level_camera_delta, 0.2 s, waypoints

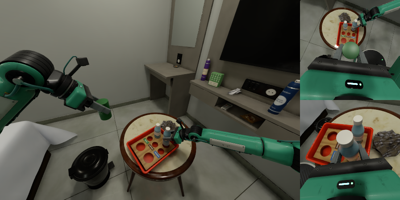R 116 582 464, -68 61 41, 52 0 86, 51. L -174 226 312, 52 78 36, 57 0 -82, 43. Base. Head 0 32. Camera 1184, 0 53 85, 100 0 0

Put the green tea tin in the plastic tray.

R500505500500500500490 L500500500500500500490 B500500500
